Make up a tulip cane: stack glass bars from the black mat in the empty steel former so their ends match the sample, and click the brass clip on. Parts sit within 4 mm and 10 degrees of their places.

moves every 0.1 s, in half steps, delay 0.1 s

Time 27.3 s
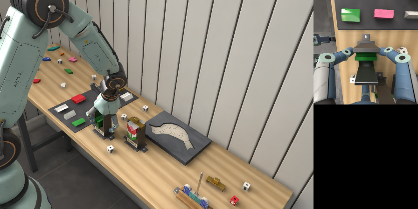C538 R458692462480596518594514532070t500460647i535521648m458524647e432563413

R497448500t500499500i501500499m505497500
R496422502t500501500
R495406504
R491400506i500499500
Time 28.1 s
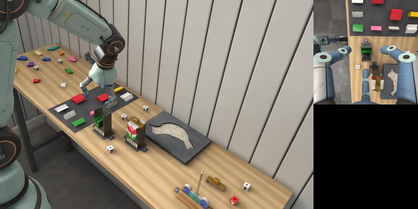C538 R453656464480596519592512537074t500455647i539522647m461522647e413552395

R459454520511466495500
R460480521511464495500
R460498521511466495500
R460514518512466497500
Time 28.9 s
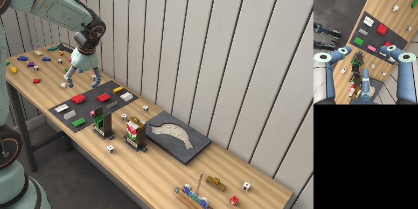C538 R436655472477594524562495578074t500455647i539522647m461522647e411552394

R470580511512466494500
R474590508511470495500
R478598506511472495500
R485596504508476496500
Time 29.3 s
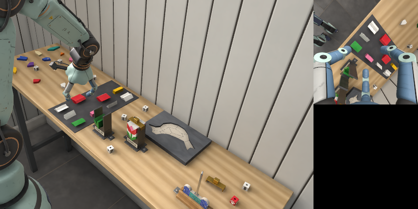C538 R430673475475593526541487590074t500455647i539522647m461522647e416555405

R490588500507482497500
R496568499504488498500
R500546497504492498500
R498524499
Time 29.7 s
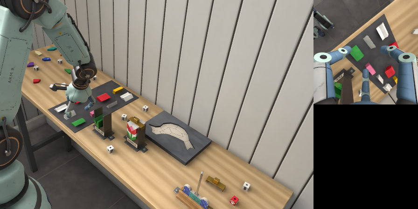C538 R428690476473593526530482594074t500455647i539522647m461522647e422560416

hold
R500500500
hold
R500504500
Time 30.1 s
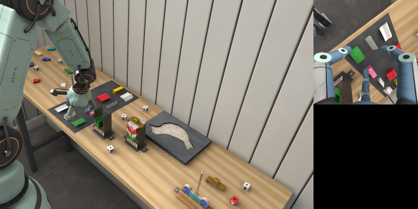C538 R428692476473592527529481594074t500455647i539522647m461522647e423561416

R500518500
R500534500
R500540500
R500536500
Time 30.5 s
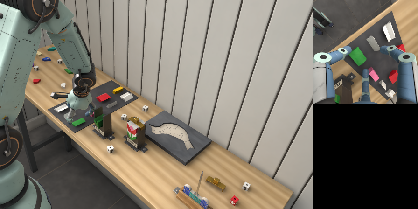C538 R428697476473592527529481594074t500455647i539522647m461522647e424563419

R500524500
R500514500
R500506500
hold
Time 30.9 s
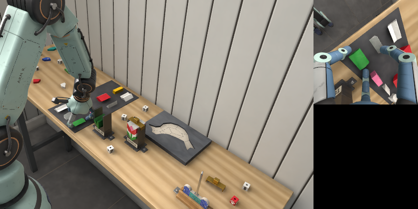C538 R428702476473592527529481594074t500455647i539522647m461522647e427566423

hold
Rt500514500i508505500m512493500
Rt500515500m512492500
hold
Rm506496499
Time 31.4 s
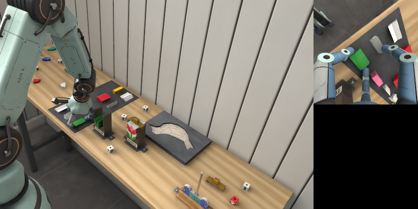C538 R428702476473592527529481594066t500464647i544525647m468519647e427566423

Rm505495499
hold
Rm504494499
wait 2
R503480500
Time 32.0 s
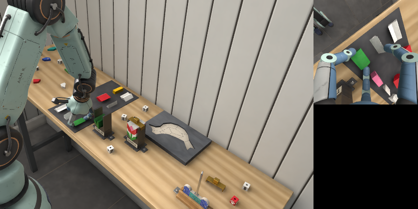C538 R428702476473592527529481594067t500466647i547527647m469520647e427566423

R507458497
R520438492496498495500
R531428488488498489500
R539426486481500482500
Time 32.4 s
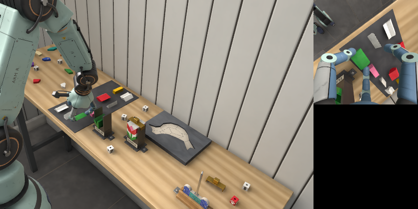C538 R431692474475594525527482595067t500466647i547527647m469519647e424562417

R539432486476500475500
R538440488474498471500
R540448489474498471500
R540454489473500473500
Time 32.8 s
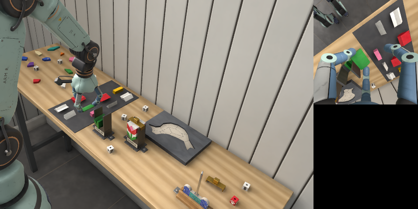C538 R440678470493599508525494597067t500466647i547527647m469519647e417556408

R537458490471500472500
R534466490472498470500
R533474489472498470500
R531486491474500471500
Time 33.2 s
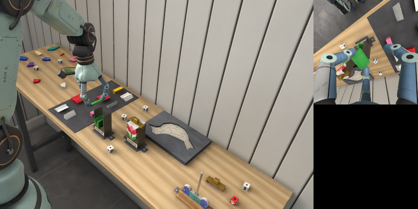C538 R448669467514598487525509596067t500466647i547527647m469519647e415556408

R529498491474500471500
R523512492474498474500
R517524493478498476500
R511532495482500480500
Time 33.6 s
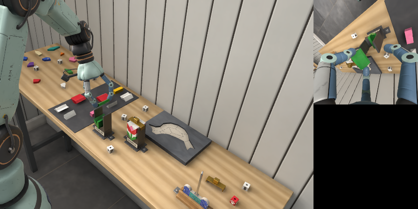C538 R455670464533589469528522593067t500466647i547527647m469519647e416559416

R504532498488500486500
R501522498
R500508500
hold
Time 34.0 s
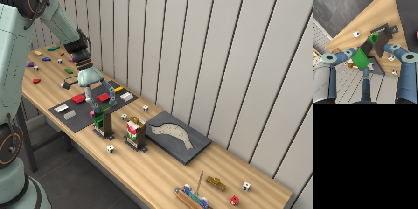C538 R456675464540584462530527592067t500466647i547527647m469519647e416563424

hold
R500534500500498500500
R498566499
R500568500
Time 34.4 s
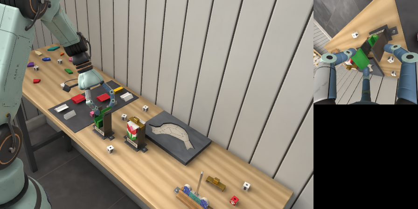C538 R456682464540583463529527592067t500466647i547527647m469519647e417566428

R500554500500500503500
R501538498507498510500
R502526497515500516500
R504516495515500516500
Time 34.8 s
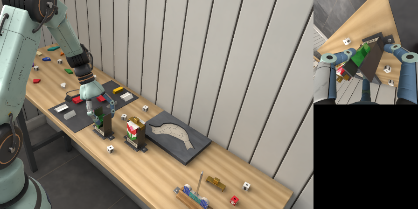C538 R456691464537586466527525593067t500466647i547527647m469519647e419569432

R502512497514500515500
hold
hold
hold
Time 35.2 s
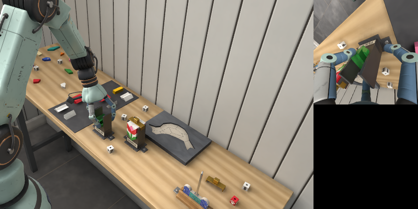C538 R456693463529592473526520595067t500466647i547527647m469519647e421567428

Rt500502500m502497500
Rt500501500m501500500
Rt500498500i502501500m498501500
Rt500496500i504502500m496502500
Rt500483499i509505500m487506499
Rt500481499i509506500m485507499
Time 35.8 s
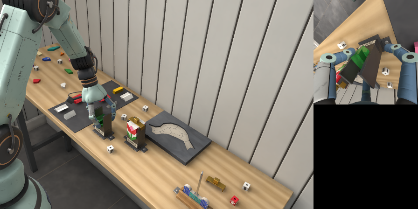C538 R456693463530592473526520595071t500463648i548528647m468521648e421567428

Rt500487499i505503500m489505499
Ri498499500
Ri494496500
Ri492495500
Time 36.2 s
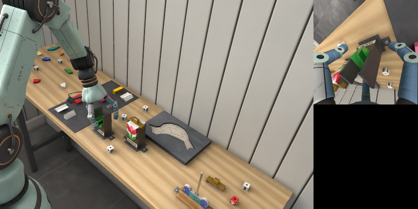C538 R456693463529592473526520595098t500447647i555532647m454527647e421567428

Ri493496500
hold
hold
Rm500499500
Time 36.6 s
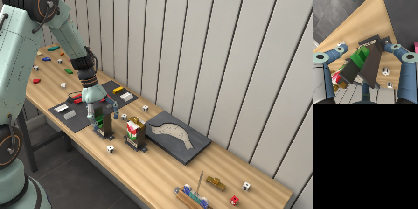C538 R456693463529592473526520595091t500447647i547527647m454527647e421567428

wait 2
R500480500502500504500t500504500i496498500m504498500
R496460502505500506500
R483440510512500511500t500505500i496498500m504498500
R469430519517500517500t500505500i496497500m504498500
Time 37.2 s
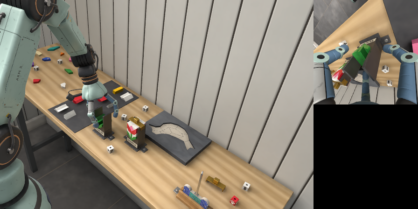C538 R456689464527593474525519595086t500449647i544526647m456525647e421565425

R452438529519500521500t500505500i496497500m504498500
R437460539521500525500t500505499i493496499m507496499
R429480547522500528500t500517497i479488495m521488495
R422494550525500528500t500501500i499500500m500499500
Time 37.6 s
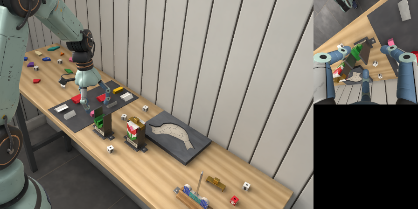C538 R443676472510599490523507597071t500456646i538522646m463522646e416558413

R422508547523498526500t500496501m495503501
R420518549523498526500i510506502m490506502
R421528551525500528500
R423534548525500528500t500499500
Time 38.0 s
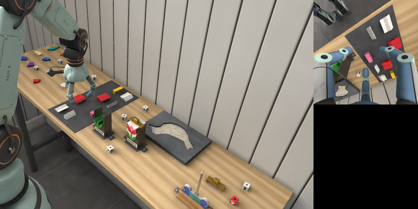C538 R428677481494600505521496598070t500456647i537521646m463521646e415558414

R423538545525500528500
R428540542525500528500
R440542535523500526500
R455540529520500524500
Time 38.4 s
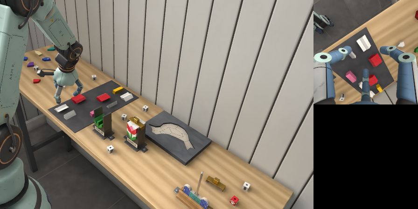C538 R409686494472593525523481595073t500455647i539522646m462522646e415562422

R473532517516500519500
R487522508512500514500
hold
R498504499
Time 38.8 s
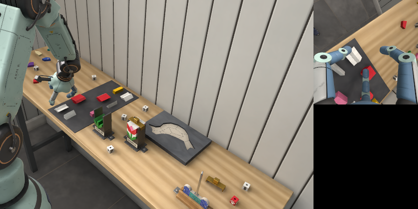C538 R403691498462586535526474593073t500455647i539522646m462522646e417565427

hold
hold
R500520500
R500538500502500501500
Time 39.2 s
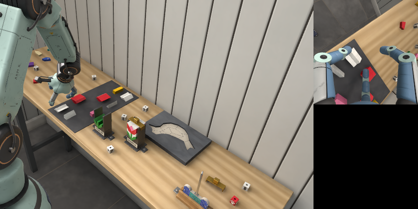C538 R403691498461585535526474593073t500455647i539522646m462522646e417565427

R500542500
R500536500
R500524500
R500514500
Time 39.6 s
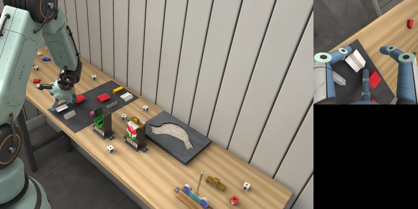C538 R403700498461585536526473593073t500455647i539522646m462522646e419570433

hold
R500502500
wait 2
Rt500513500m511493500
Rt500514500m512492500
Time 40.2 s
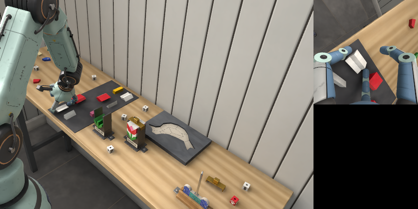C538 R403701498461585535526473593071t500457647i539522646m463522647e420571434

hold
hold
R500500500m504495499
hold
hold
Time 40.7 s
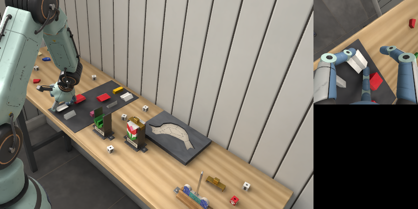C538 R403701498461585536526473593061t500466647i539522646m469519647e420571434

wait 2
R500486500497500498500
R504472498495500494500
R515464489489500487500
R531458481482500480500
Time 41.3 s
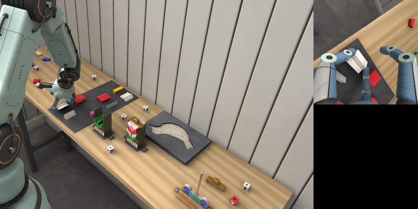C538 R404697497464587533525475594061t500466647i539522646m469519647e419569432

R547454472478502476500
R559452466477502474500
R569452459475500472500
R574450455474500471500
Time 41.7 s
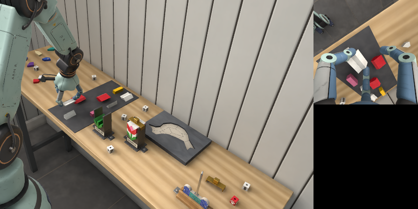C538 R415688490480596518523487596061t500466647i539522646m469519647e416562423

R577452455475500472500
R578456453475500472500
R578460453474502471500
R576466453474502471500
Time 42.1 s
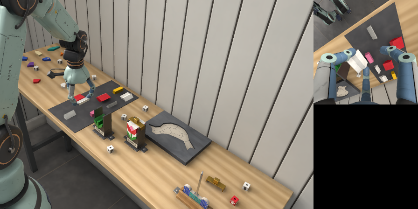C538 R435677477503600498522502598061t500466647i539522646m469519647e415558414

R574472455474500471500
R572478456473500473500
R560492462474500474500
R545504471478500476500
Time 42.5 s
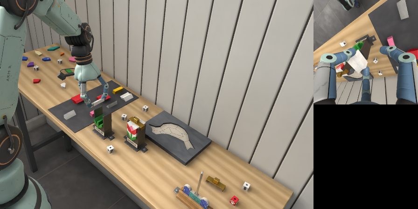C538 R449672468520596482524513596061t500466647i539522646m469519647e416558413

R527514483484500481500
R514518491488500486500
R504514495493500493500
hold
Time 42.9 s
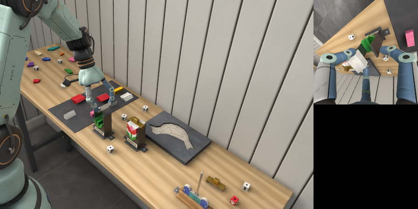C538 R455675465532590471526521594061t500466647i539522646m469519647e417561419

hold
hold
hold
R500532500498500499500
R500562500
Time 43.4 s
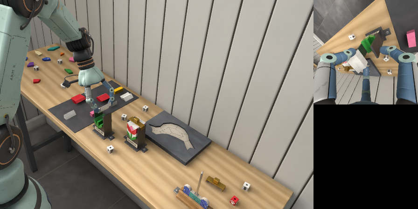C538 R455675465532590471526521594061t500466647i539522646m469519647e417561419

R502562501502500501500
R503548500504500505500
R502532497510500510500
R501520498514498515500
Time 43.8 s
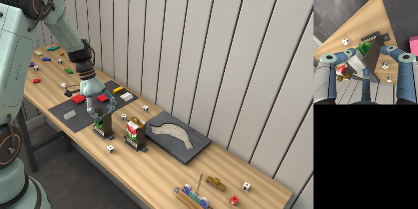C538 R455687465531591471526521594061t500466647i539522646m469519647e419565426

R501514498514498515500
R501512498511500513500
R501506498
hold
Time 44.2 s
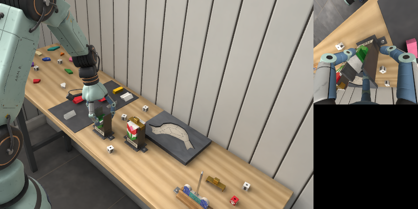C538 R455691464521596480524514596061t500466647i539522646m469519647e422564424

hold
Rt500503499m503496499
Rt500501500m501499500
Rt500499500i501501500m499500500
R502500501t500497500i503502500m497501500
R502496501t500494500i505503500m495502500
R502488501t500488499i505503500m491504499
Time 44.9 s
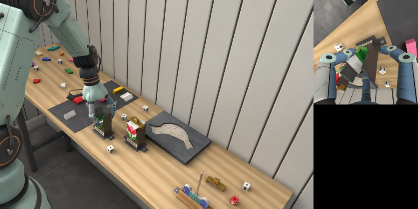C538 R455691464521596480524514596065t500464647i540523646m468521647e422564423

R502470504502508497500t500491499i501500500m494502499
R505456511503516492500t500496499i497498500
R513446529504524488500i496497500
R521446550505528486500t500501500
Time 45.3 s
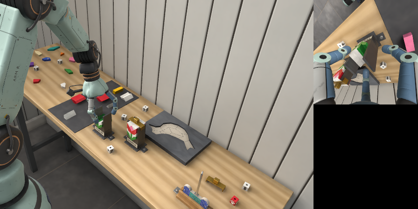C538 R456685465523595480530512595077t500454646i542524646m461523647e420562421

R528458564505532486500i498499500
R531468574505534484500
R534480579505532484500
R533490581506530485500
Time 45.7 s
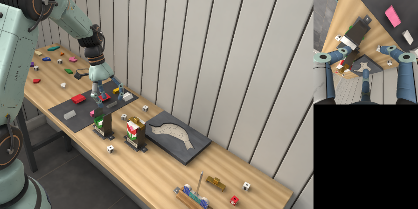C538 R462675478528593478552505585074t500455646i539523647m461523647e421565425

R534498583506532485500
R534504586505532484500
R535512585506532482500
R531520579507532483500
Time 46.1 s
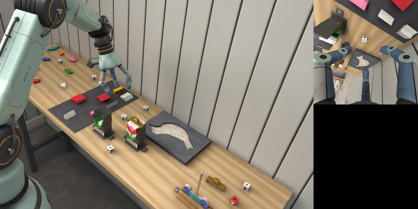C538 R470674498533590472573494568074t500455646i539523647m461523647e425580443

R530530578507532483500
R528538574506532485500
R523548564506530485500
R518554547505526486500
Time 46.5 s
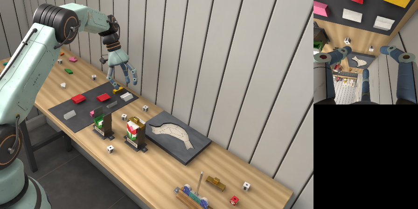C538 R476680512536588468585484550074t500455646i539523647m461523647e427596454

R511552530504520488500
R504542515503514492500
R501524506
hold
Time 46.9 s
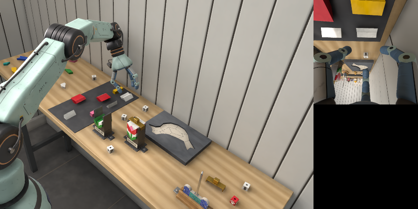C538 R478691519537586464591476535074t500455646i539523647m461523647e429613462

R501500498501500498500
hold
hold
R499518502
